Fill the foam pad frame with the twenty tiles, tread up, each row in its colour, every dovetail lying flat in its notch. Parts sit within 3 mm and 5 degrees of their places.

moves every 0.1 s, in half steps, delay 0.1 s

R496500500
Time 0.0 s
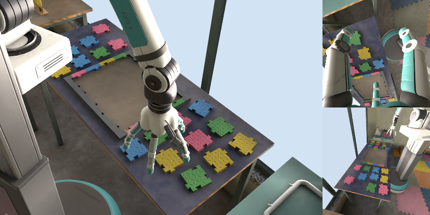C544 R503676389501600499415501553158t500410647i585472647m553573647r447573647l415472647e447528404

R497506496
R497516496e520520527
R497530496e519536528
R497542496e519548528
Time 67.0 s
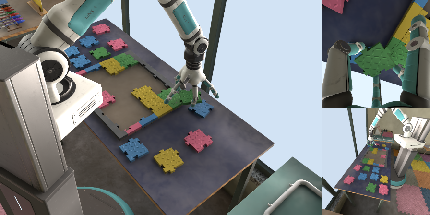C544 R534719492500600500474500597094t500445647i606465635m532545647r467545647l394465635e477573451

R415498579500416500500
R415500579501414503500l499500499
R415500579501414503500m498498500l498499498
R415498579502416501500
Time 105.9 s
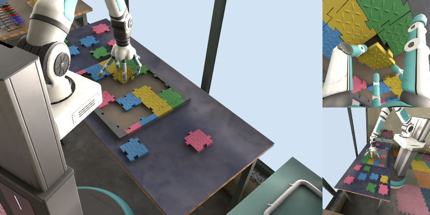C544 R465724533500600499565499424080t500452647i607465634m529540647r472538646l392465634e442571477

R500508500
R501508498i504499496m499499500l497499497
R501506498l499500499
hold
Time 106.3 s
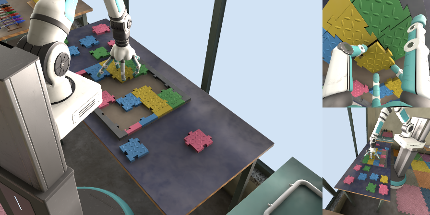C544 R464726534500600500564500423081t500452647i607465635m529540647r472539646l391464632e442572479

hold
R500500496
Ri505498496l499500499
hold
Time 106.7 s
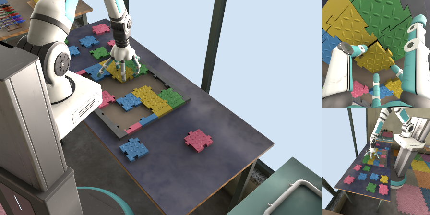C544 R464726534500600500564500423081t500452647i607466635m529540647r472539646l390464632e442572479

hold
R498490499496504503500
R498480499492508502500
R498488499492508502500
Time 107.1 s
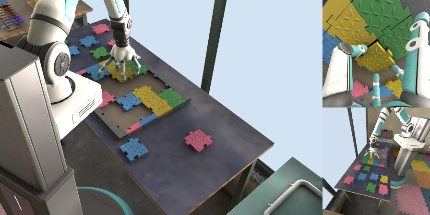C544 R464725534499600499563500422081t500452647i610464632m529540647r472539646l389464631e442572479

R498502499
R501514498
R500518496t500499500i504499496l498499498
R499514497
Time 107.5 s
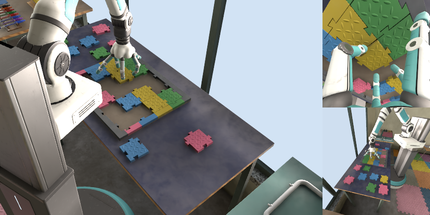C544 R464725535498600495560497420080t500453647i610464632m528540647r472539646l389464631e442573479

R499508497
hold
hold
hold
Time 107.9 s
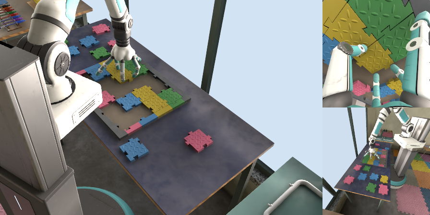C544 R464727535498600495560497420081t500452647i610464632m528539647r472539646l388463629e443574480

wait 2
Rt500497500m502502500r498503500
R501500498500502500500t500493500m504505500r496506500
Rt500493500m504506500r496506500
R499500497500500500500
Rm502502500
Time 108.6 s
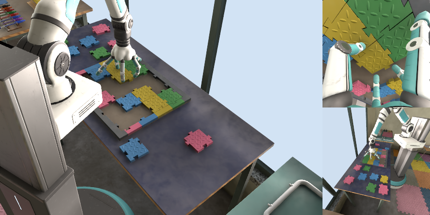C544 R464727535498600495559497420093t500445647i610464632m532544647r468544646l388463629e443574480

R499498497
R499486497
R499474497t500499500m501501500r499501500
R495462497
R485458494503502499500t500499500
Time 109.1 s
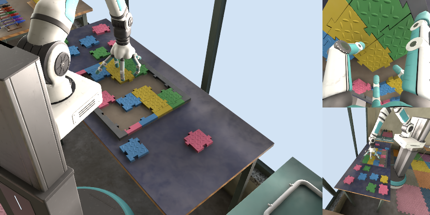C544 R464724535498600495560497420095t500444647i610464631m533545647r467545646l388463629e442573479

R461468492503504499500
R439484491504506497500
R429496493505508498500
R431500492505508498500
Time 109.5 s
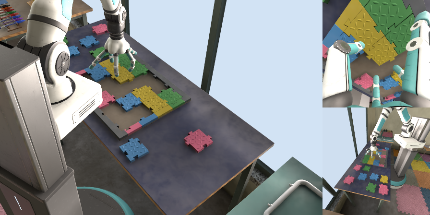C544 R456718534499600497558498418097t500443647i611464631m533546647r467546646l388463629e437567475

R454502493
R478500495503502499500
hold
R499500497
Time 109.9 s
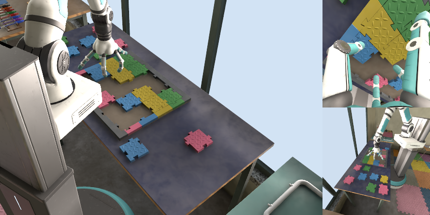C544 R446718533500600500554500416097t500443647i611464631m533546647r467546646l388463629e431565474

hold
hold
B500501500
B501506500
B503517500
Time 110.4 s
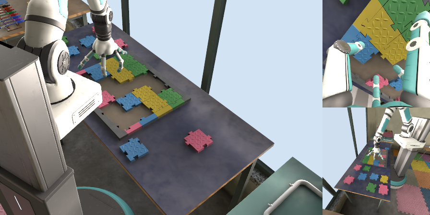C544 R446718533500600501554500416097t500443647i611464631m533546647r467546646l388463629e431565474

R496500498 B506530500
R495502502498500499500 B508541501
R495502502 B510550501
R496500498 B511557501
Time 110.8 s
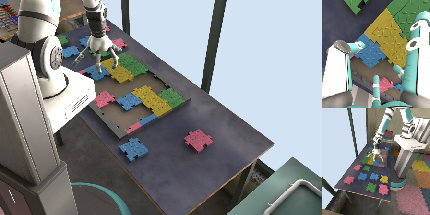C544 R438718541500600500554500416097t500443647i611464631m533546647r467546646l388463629e422565482

B512562501
B512564501
B512563501
B512560501
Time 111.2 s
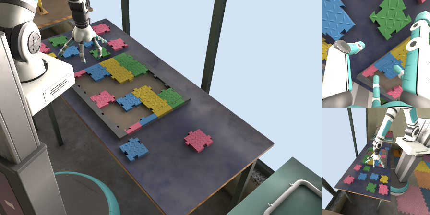C544 R417718558500600500555500416097t500443647i611464631m533546647r467546646l388463629e402565500

B511555501
B509548501
B507538501
B505527500
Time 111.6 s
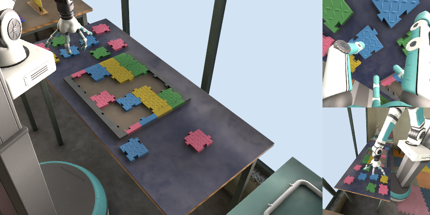C544 R398718575500600500555500416097t500443647i611464631m533546647r467546646l388463629e384565516

B503515500
hold
hold
hold
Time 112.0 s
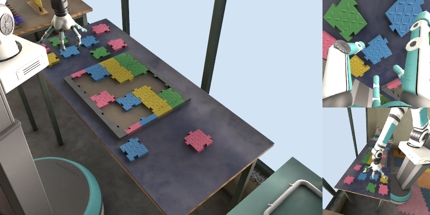C544 R392718580500600500555500416097t500443647i611464631m533546647r467546646l388463629e378565521

hold
hold
hold
hold
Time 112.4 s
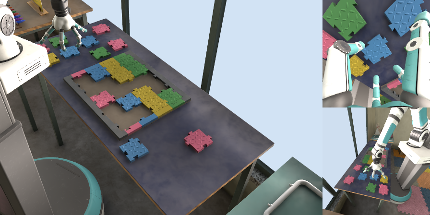C544 R392718579500600500555500416097t500443647i611464631m533546647r467546646l388463629e378565521

hold
R502508496
R503518499
R504532502500502500500
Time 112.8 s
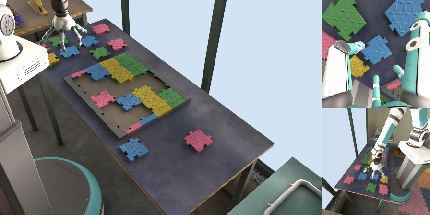C544 R392719579500600500555500416097t500443647i611464631m533546647r467546646l388463629e378565521

R504544502
R501548498
R499546497t500502500i502499498m499499500r501498500
R499532497t500505500m497496500r503496500
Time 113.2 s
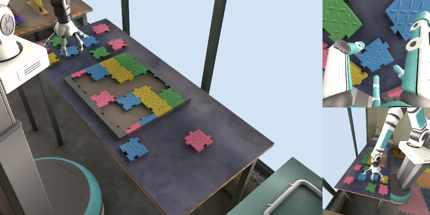C544 R393728580500600500554500416097t500443647i611464631m533546647r467546646l388463629e379571527

R500516496
R500504496t500505500m497496500r503496500
Rt500501500m499499500r500499500
Rt500502499i501500499m499498499r501498500l502501502
Ri499500500r501499500l503501503
